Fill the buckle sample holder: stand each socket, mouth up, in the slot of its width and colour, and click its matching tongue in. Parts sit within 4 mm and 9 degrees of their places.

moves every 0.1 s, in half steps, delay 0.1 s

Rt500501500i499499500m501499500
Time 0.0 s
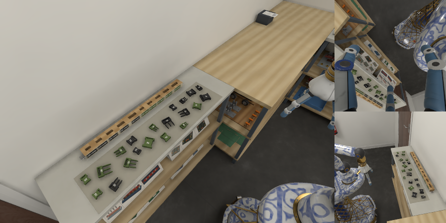C551 R615624356499600500463500407142t500418647i571541647m429541647e652554283

Rt500502500i495497501m505497501
Rt500520506i481489506m519489506
Rt500528507i481489505m519489505
Rt500528506i481489504m519489504
Rt500520502i481489502m519489502
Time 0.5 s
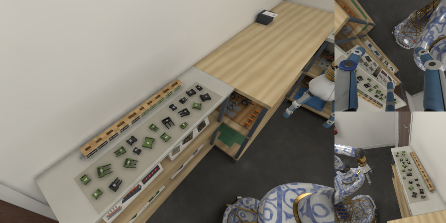C551 R615624356499600500463500407106t500441653i554531652m446531652e652554283

Rt500513500i481489500m519489500
Rt500509499i481489499m515491499
Rt500508498i481489497m510494498
Rt500509496i482489495m507496497
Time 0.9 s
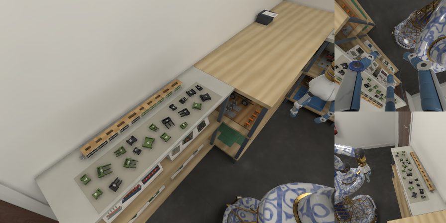C551 R615624356499600500463500407065t500457654i534520652m465520652e652554283

Rt500510496i482490494m506497497
Rt500511495i485491495m506497497
Ri487493496m505497497
Ri489494496
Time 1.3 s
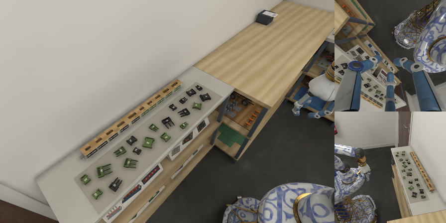C551 R615624356499600500463500407031t500471648i511506646m474515648e652554283

B502501498
B508503493
B516506486
B525510479
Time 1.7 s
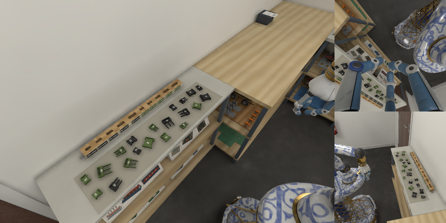C551 R614624356499600500462500408021t500473647i503502643m477513647e649554283

B532513473
B538515468
B543516463
B548518459
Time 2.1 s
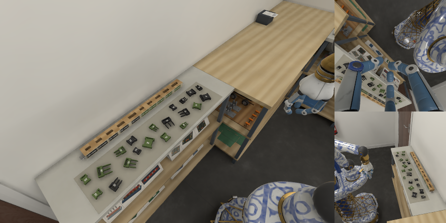C551 R605624358499600500454500411021t500473647i502501643m477513647e633554281

B551519457
B552519456
B551519456
B550519457
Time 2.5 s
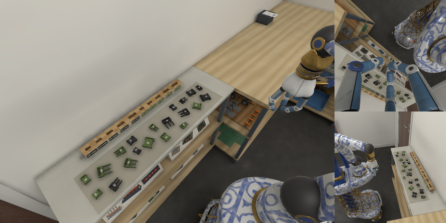C551 R593624361499600501443500418021t500473647i502501643m477513647e610554282

B547518461
B543516464
B537514469
B530512474
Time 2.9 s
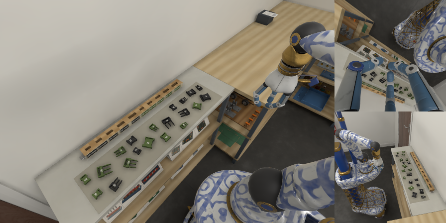C551 R582624366500600500435500424021t500473647i502501643m477513647e592554285

B523509481
B515506488
B506503495
hold
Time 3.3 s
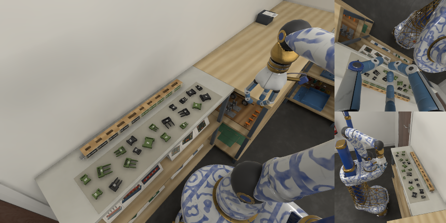C551 R578625369500600500431500428021t500473647i502501643m477513647e585554287

hold
hold
hold
hold
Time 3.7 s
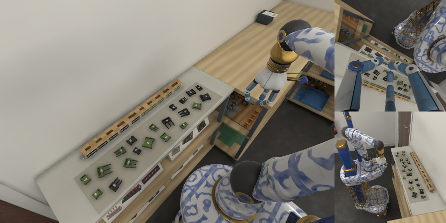C551 R578624369500600501431500428021t500473647i502501643m477513647e585554287

R478510499495508493500
R451522499490518485500
R423534499488530475500
R407540497490540469500
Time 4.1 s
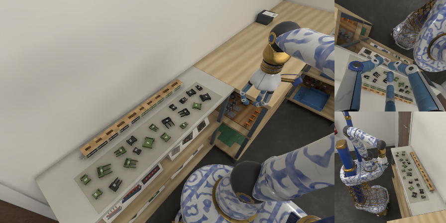C551 R571628368507600495425502434021t500473647i502501643m477513647e575551293

R396546495495544464500
R390550496501544464500
R386552494509544466500
R382554493516542469500
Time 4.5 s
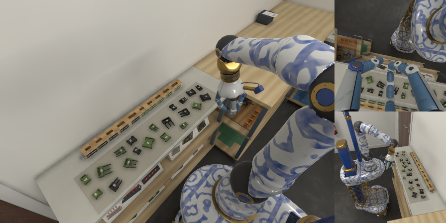C551 R550638367530595487411523460021t500474647i502501643m477513647e553548305

R378556491523542475500
R374558492527544480500
R374558492530548486500
R370560494533552491500e389536512
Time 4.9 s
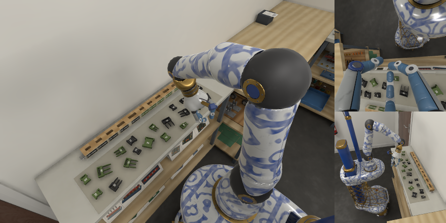C551 R528649365543590489410542490021t500474647i502501643m477513647e536550312

R370560494536554499500
R372560492537558503500
R376558494535562507500
R372560494534568509500
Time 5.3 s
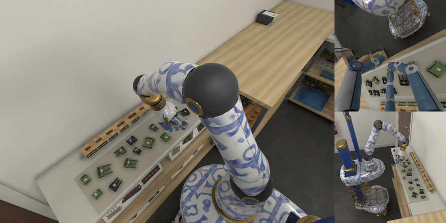C551 R498663364544590494420543541021t500474647i502501643m477513647e508562314

R374560494532572514500
R376562496531576516500
R382560497527580516500
R393556497520578515500
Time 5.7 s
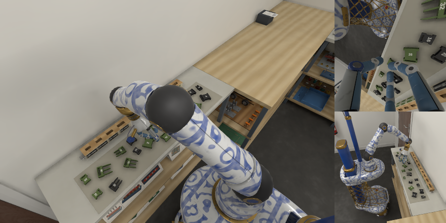C551 R471677362535593493452524584021t500474647i502501643m477513647e492576314

R411550499514568514500
R431544500510556511500
R454536501505538507500
R472526502503520506500e482526501
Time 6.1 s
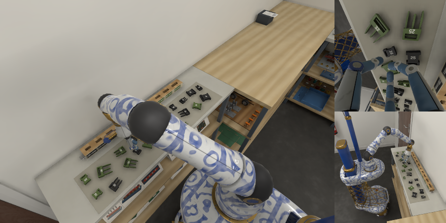C551 R454688361525596488494514599021t500474647i502501643m477513647e484587316

R486512502503508504500e492512497
Re498502498
hold
R500498502
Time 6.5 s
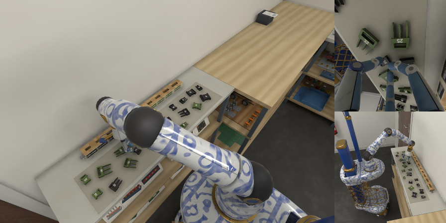C551 R452691361523596488500513599021t500474647i502501643m477513647e483588316

hold
hold
R500498502
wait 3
R500500498
R499504494
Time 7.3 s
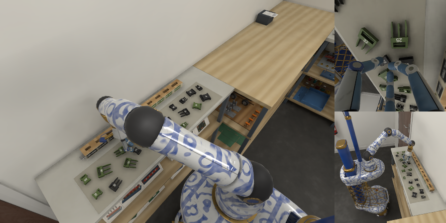C551 R451691361523597488500513599021t500474647i502501643m477513647e483588316

R499506492
R499508494
R500510498
R500512500
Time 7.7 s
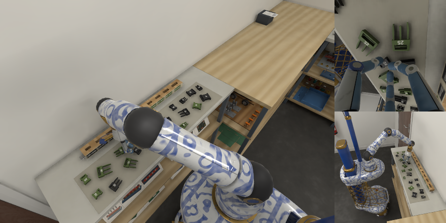C551 R451692360523597488500513599021t500474647i502501643m477513647e483589316

R500512500
R500512500
R500512500
R500510500498500500500
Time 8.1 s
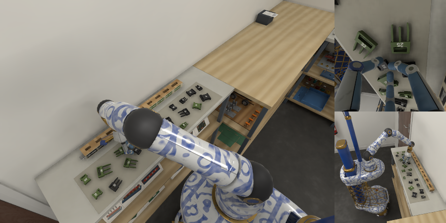C551 R451695360523597488500513599021t500474647i502501643m477513647e482590316

R500508500
hold
hold
Rt500504500
Rt500505500m503499501
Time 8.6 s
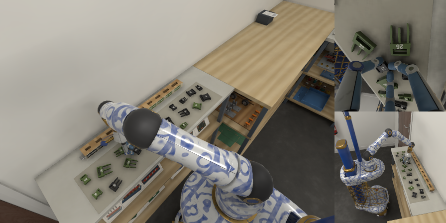C551 R451696360523596487500513599021t500474647i502501643m477513647e482591317

Rt500505500
Rt500504500
Rm503498500
Rt500504500m504498500
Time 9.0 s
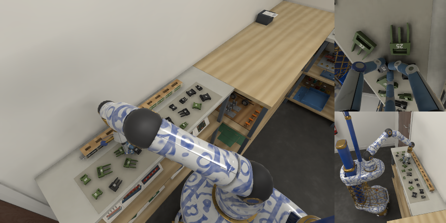C551 R451696360523597487500513599017t500479647i502501643m478513648e482591317

Rt500505499
Rt500505498
Rt500505497
Rt500504497
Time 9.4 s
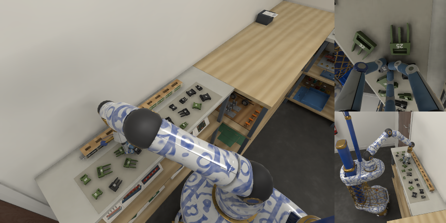C551 R451696360523596487500513599015t500482647i502501643m478513649e482591317

Rt500503498
Rt500501499
Rt500501500
R500500500500500502500t500500501
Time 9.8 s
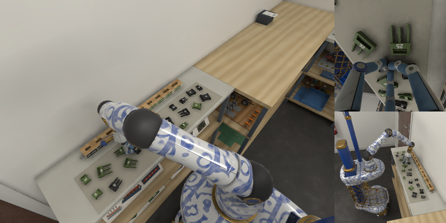C551 R451696360523596487500513599015t500481646i502501643m478513649e482591317

R494480499503502508500t500500501
R485458496509506519500
R471448492519512534500t500502500
R456450488527516549500t500503499
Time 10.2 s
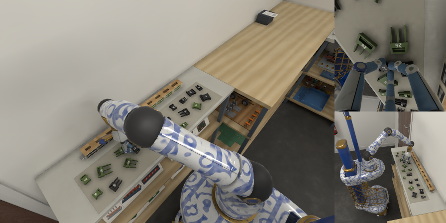C551 R449690360513599491502509600015t500480647i502501643m479513649e487582312

R445460486534518554500t500504498m503498500
R441466484536518553500
R439474484536516551500t500503498
R439478486537514549500m504497499
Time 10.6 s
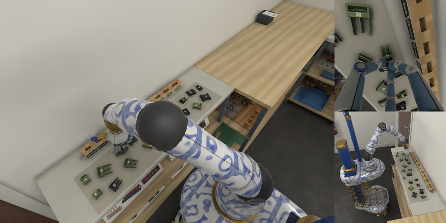C551 R438683358481597512514490599015t500481647i502501643m479514649e495572304

R440484488537514545500
R442486488536512541500
R442490490538510539500
R440490490538508541500
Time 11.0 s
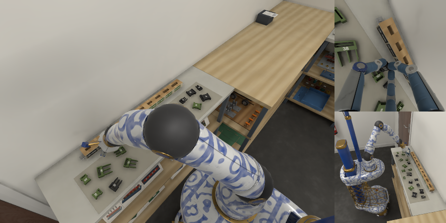C551 R423678357453577542531470590014t500481646i502501643m480515650e497569299

R436494491538506543500
R434496493539506545500
R437502497537506543500
R446506502532504538500
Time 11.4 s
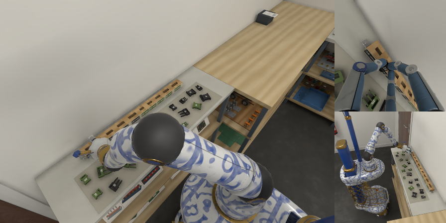C551 R410676356437546562547458578014t500481646i502501643m481515650e487579297

R458512504522502527500
R471514506512502516500
R483510507507500507500
hold
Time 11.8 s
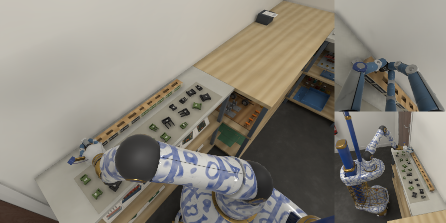C551 R402677357433527569555457571014t500481646i502501643m481515650e480590296

hold
hold
R500500500498504500500
R502500498494510501500
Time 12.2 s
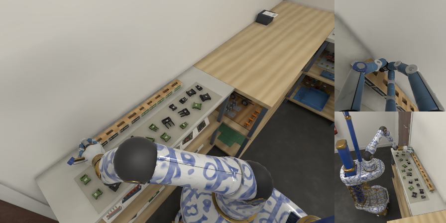C551 R402678358433526569555456571014t500481646i502501643m480515650e480590296

R501500494492514499500
R499498494492514499500
R499502496494512499500
R500506498
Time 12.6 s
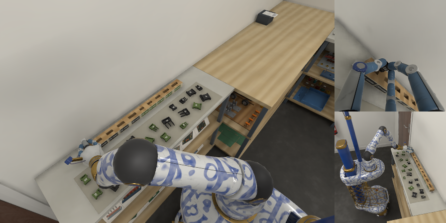C551 R402678357439530574562460567014t500481646i502501643m481515650e480590294

R502510498
R500512500
R500512502
R503508504
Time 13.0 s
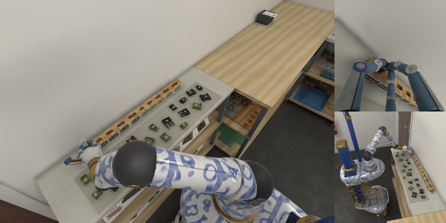C551 R402680357441531574563460567014t500481646i502501643m481515650e479591294

R504504501
R502504502
R500506500502500498500
R497508496505500495500
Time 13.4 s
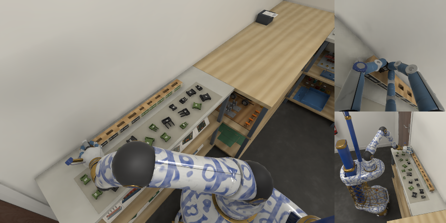C551 R403681357441531574563460567014t500481646i502501643m480515650e479592294

R495508495509500491500
R495508495511500490500
R497510496509500493500
R498510498507500495500
